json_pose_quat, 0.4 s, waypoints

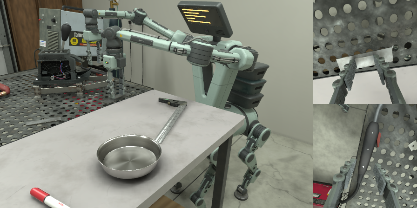R 612 -355 75, 0 0 -100, 95 32 0, 45. L 658 47 27, -1 0 -100, -94 -35 1, 44. Camera 1043 986 400, -48 -78 -39, -85 52 1
{"right": {"position": [0.612, -0.355, 0.075], "rotation": [0.000, 0.585, 0.811, 0.000], "gripper": 0.045}, "left": {"position": [0.658, 0.047, 0.027], "rotation": [0.002, 0.821, -0.571, -0.004], "gripper": 0.044}}

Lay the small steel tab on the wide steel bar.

{"left": {"position": [0.657, 0.047, 0.024], "rotation": [-0.001, 0.821, -0.570, -0.002], "gripper": 0.057}}
